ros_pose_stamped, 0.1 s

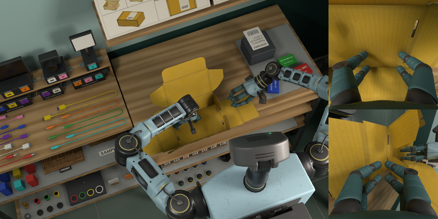R 505 -151 862, -1 79 -62, -1 62 79, 5, tips 18 -11 131, 19 11 131, -19 11 131, -19 -11 132. L 503 74 842, 22 1 -98, -1 100 0, 64, tips 19 40 131, 19 -40 131, -19 -40 131, -19 40 131. Base. Camera -290 302 2504, 46 -9 -88, -32 -94 -8
right_pose: {position: {x: 0.5047, y: -0.1505, z: 0.8619}, orientation: {x: 0.008, y: -0.899, z: -0.437, w: 0.002}}
right_gripper: {position: 0.0053}
right_thumb: {thumb_x: 0.0182, thumb_y: -0.0106, thumb_z: 0.1307}
right_index: {index_x: 0.0186, index_y: 0.0109, index_z: 0.1314}
right_middle: {middle_x: -0.0186, middle_y: 0.0112, middle_z: 0.1312}
right_ring: {ring_x: -0.0186, ring_y: -0.0111, ring_z: 0.1317}
left_pose: {position: {x: 0.5029, y: 0.0740, z: 0.8417}, orientation: {x: -0.006, y: 0.994, z: 0.003, w: 0.110}}
left_gripper: {position: 0.0640}
left_thumb: {thumb_x: 0.0186, thumb_y: 0.0402, thumb_z: 0.1313}
left_index: {index_x: 0.0186, index_y: -0.0400, index_z: 0.1309}
left_middle: {middle_x: -0.0186, middle_y: -0.0397, middle_z: 0.1310}
left_ring: {ring_x: -0.0186, ring_y: 0.0399, ring_z: 0.1309}
base: {forward: 0.0000, left: 0.0000, turn_left: 0.000}

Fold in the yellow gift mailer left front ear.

right_pose: {position: {x: 0.5049, y: -0.1492, z: 0.8621}, orientation: {x: 0.008, y: -0.900, z: -0.436, w: 0.002}}
right_gripper: {position: 0.0081}
right_thumb: {thumb_x: 0.0181, thumb_y: -0.0137, thumb_z: 0.1312}
right_index: {index_x: 0.0186, index_y: 0.0141, index_z: 0.1315}
right_middle: {middle_x: -0.0186, middle_y: 0.0141, middle_z: 0.1312}
right_ring: {ring_x: -0.0186, ring_y: -0.0140, ring_z: 0.1317}
left_pose: {position: {x: 0.5043, y: 0.0755, z: 0.8336}, orientation: {x: -0.007, y: 0.994, z: 0.001, w: 0.114}}
left_gripper: {position: 0.0491}
left_thumb: {thumb_x: 0.0186, thumb_y: 0.0357, thumb_z: 0.1312}
left_index: {index_x: 0.0186, index_y: -0.0347, index_z: 0.1315}
left_middle: {middle_x: -0.0186, middle_y: -0.0398, middle_z: 0.1313}
left_ring: {ring_x: -0.0186, ring_y: 0.0400, ring_z: 0.1312}
base: {forward: -0.0001, left: 0.0000, turn_left: 0.000}
